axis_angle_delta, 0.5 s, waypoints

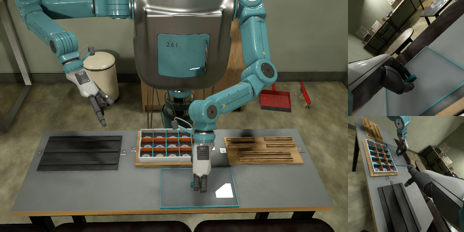R 428 -308 134, 0 0 -100, 82 57 0, 1, tips 56 104 74, 21 91 126, 4 150 106. L 644 24 20, 0 0 -100, -100 0 0, 17, tips 15 -31 124, 21 -63 125, 4 -62 125. Base. Camera 1209 -75 784, -75 3 -66, 3 100 1

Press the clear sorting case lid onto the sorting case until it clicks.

right gripper: 0.1; thumb: 0.1 -0.1 0.0; index: 0.0 -0.1 0.0; middle: 0.0 0.3 -0.4
left rotation: -0.11 0.84 -0.53 0.1; gripper: 0.0; thumb: 0.0 -0.5 0.0; index: 0.0 0.8 0.0; middle: 0.0 0.7 0.0
base: 0.0 0.0 0.0
